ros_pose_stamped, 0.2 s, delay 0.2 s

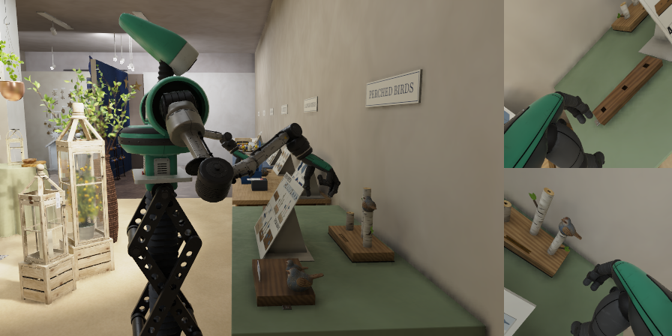R 456 -323 1065, -1 -1 -100, 96 -30 -1, 57, tips 15 11 125, 24 83 126, 6 83 125, -10 40 66, -21 39 59. L 460 499 1007, 0 0 -100, -87 48 0, 54, tips 15 -12 124, 24 -81 125, 6 -81 125, -10 -40 66, -22 -39 59. Base. Camera -157 -1396 1309, 33 94 -13, 94 -33 0
right_pose: {position: {x: 0.4558, y: -0.3227, z: 1.0653}, orientation: {x: 0.805, y: 0.593, z: -0.006, w: 0.001}}
right_gripper: {position: 0.0575}
right_thumb: {thumb_x: 0.0147, thumb_y: 0.0106, thumb_z: 0.1245}
right_index: {index_x: 0.0240, index_y: 0.0832, index_z: 0.1257}
right_middle: {middle_x: 0.0058, middle_y: 0.0830, middle_z: 0.1250}
right_ring: {ring_x: -0.0099, ring_y: 0.0403, ring_z: 0.0661}
right_little: {little_x: -0.0214, little_y: 0.0391, little_z: 0.0593}
left_pose: {position: {x: 0.4597, y: 0.4991, z: 1.0070}, orientation: {x: -0.508, y: 0.862, z: 0.001, w: 0.001}}
left_gripper: {position: 0.0537}
left_thumb: {thumb_x: 0.0148, thumb_y: -0.0125, thumb_z: 0.1242}
left_index: {index_x: 0.0237, index_y: -0.0812, index_z: 0.1252}
left_middle: {middle_x: 0.0061, middle_y: -0.0812, middle_z: 0.1253}
left_ring: {ring_x: -0.0098, ring_y: -0.0401, ring_z: 0.0659}
left_little: {little_x: -0.0217, little_y: -0.0391, little_z: 0.0591}
base: {forward: 0.0000, left: 0.0000, turn_left: 0.000}

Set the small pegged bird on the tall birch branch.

right_pose: {position: {x: 0.4552, y: -0.3227, z: 1.0657}, orientation: {x: 0.805, y: 0.593, z: -0.006, w: 0.002}}
right_thumb: {thumb_x: 0.0148, thumb_y: 0.0107, thumb_z: 0.1245}
right_middle: {middle_x: 0.0058, middle_y: 0.0831, middle_z: 0.1250}
right_ring: {ring_x: -0.0100, ring_y: 0.0408, ring_z: 0.0653}
right_little: {little_x: -0.0213, little_y: 0.0392, little_z: 0.0588}
left_pose: {position: {x: 0.4591, y: 0.4993, z: 1.0070}, orientation: {x: -0.508, y: 0.862, z: 0.001, w: 0.001}}
left_gripper: {position: 0.0540}
left_thumb: {thumb_x: 0.0148, thumb_y: -0.0119, thumb_z: 0.1243}
left_index: {index_x: 0.0237, index_y: -0.0808, index_z: 0.1252}
left_ring: {ring_x: -0.0098, ring_y: -0.0405, ring_z: 0.0659}
left_little: {little_x: -0.0215, little_y: -0.0391, little_z: 0.0591}
base: {forward: -0.0021, left: 0.0034, turn_left: -0.115}
